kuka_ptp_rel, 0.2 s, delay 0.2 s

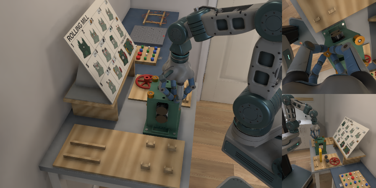R joints -80 69 -4 127 0 57 43, 361 220 171, 0 0 -100, 85 -53 0, 17, tips 0 -19 155, 14 0 155, 0 17 157, -24 0 157. Torso joints 589. Base. Camera -187 835 849, 60 -49 -63, -63 -77 0

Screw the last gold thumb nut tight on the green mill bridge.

PTP_REL {A1 -0.77, A2 0.80, A3 0.85, A4 -0.65, A5 -0.24, A6 -0.02, A7 24.99}
GRIP(3.3)
